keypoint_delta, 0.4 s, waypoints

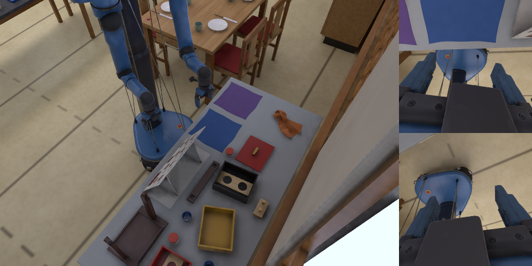R -279 1363 1027, 1 100 -1, -72 0 -70, 94. L 25 1292 1147, 0 100 0, -72 0 -70, 94. Base. Camera 1531, 0 82 58, 100 0 0

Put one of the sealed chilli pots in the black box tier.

R570457482500500475522498496 L500500500
